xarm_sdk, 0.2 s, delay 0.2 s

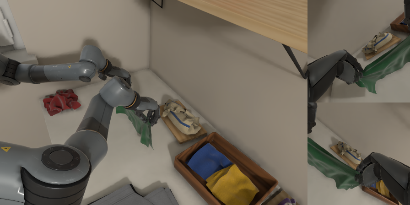R 615 1 173, 5 0 -100, 99 16 5, 0, tips 18 42 122, 24 58 124, 6 58 125, -13 52 121. L 583 212 171, 4 1 -100, -98 -18 -4, 0, tips 17 -42 122, 24 -57 125, 6 -56 124, -13 -50 121. Camera 405 -538 740, 31 70 -64, 92 -38 3
right.set_servo_cartesian([614.9, 0.9, 173.4, 177.3, 0.5, 99.2])
right.set_gripper_position(0)
right.move_thumb(17.7, 42.2, 121.7)
right.move_index(24.5, 57.7, 124.3)
right.move_middle(5.6, 58.2, 124.7)
right.move_ring(-13.1, 52.5, 121.0)
left.set_servo_cartesian([582.9, 211.7, 171.5, -177.9, 0.0, -79.9])
left.set_gripper_position(0)
left.move_thumb(17.5, -42.4, 122.0)
left.move_index(24.4, -56.8, 124.7)
left.move_middle(5.6, -56.0, 124.4)
left.move_ring(-12.9, -50.4, 121.2)

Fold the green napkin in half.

right.set_servo_cartesian([615.0, 0.7, 173.4, 177.3, 0.5, 99.2])
right.set_gripper_position(1)
right.move_thumb(18.7, 55.3, 116.2)
right.move_index(23.4, 46.9, 120.1)
right.move_middle(5.6, 51.6, 121.8)
right.move_ring(-13.1, 52.4, 121.0)
left.set_servo_cartesian([582.8, 211.9, 171.5, -177.9, 0.0, -79.9])
left.set_gripper_position(4)
left.move_thumb(19.5, -57.6, 115.7)
left.move_index(23.4, -44.9, 119.8)
left.move_middle(5.6, -50.8, 122.1)
left.move_ring(-13.0, -50.7, 121.2)
